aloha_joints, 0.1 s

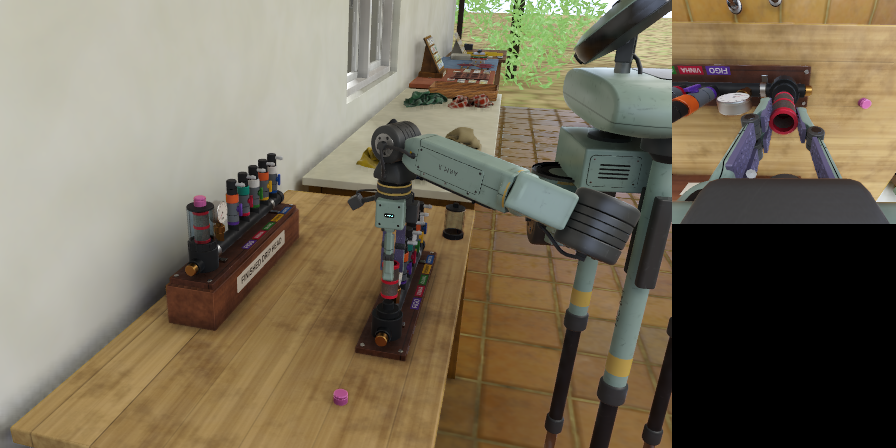R joints -89 107 69 121 64 98 -29, 565 150 968, -1 0 -100, 15 99 0, 30. Torso joints 613. Base. Camera 559 1189 1459, 10 -93 -36, -99 -12 2
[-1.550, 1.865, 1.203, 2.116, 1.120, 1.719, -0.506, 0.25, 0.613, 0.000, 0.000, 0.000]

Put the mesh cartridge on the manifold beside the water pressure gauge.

[-1.549, 1.859, 1.213, 2.125, 1.128, 1.711, -0.511, 0.21, 0.613, 0.000, 0.000, 0.000]
